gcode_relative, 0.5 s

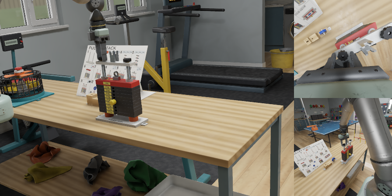R 486 -236 1058, 0 0 -100, -39 -92 0, 46. Base. Camera -536 -1310 1294, 74 61 -28, 61 -78 -9

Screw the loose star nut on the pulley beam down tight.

G91 G1 X-0.1 Y-0.4 Z-1.1 A0.0 B0.0 C33.6 S46.0
